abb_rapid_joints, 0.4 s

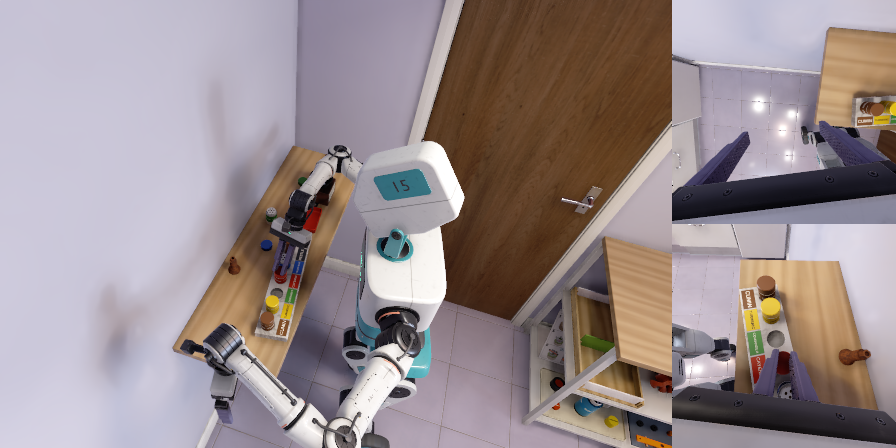R joints 77 54 -73 128 -96 72 8, 401 -93 92, 20 42 -88, 91 -41 1, 20. L joints 117 62 -93 93 104 -110 33, 439 370 234, 0 0 -100, 0 -100 0, 128. Torso joints 384. Base. Camera 258 752 1335, -2 -65 -76, -99 -7 9
T_ROB_R: MoveAbsJ [77.2,53.7,-73.2,127.9,-96.0,72.0,7.7], vmax, fine, tool0;
T_ROB_R: g_MoveTo 20.1;
T_ROB_L: MoveAbsJ [117.1,62.0,-92.6,92.7,104.3,-110.5,33.1], vmax, fine, tool0;
T_ROB_L: g_MoveTo 128.0;
Set_torso [384.4];
Set_base [0.0,0.0,0.0];

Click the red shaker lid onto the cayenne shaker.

T_ROB_R: MoveAbsJ [77.0,53.3,-73.3,128.0,-96.8,71.9,8.0], vmax, fine, tool0;
T_ROB_L: MoveAbsJ [117.1,61.9,-92.6,92.4,104.3,-110.5,33.0], vmax, fine, tool0;
Set_base [0.1,0.0,0.0];
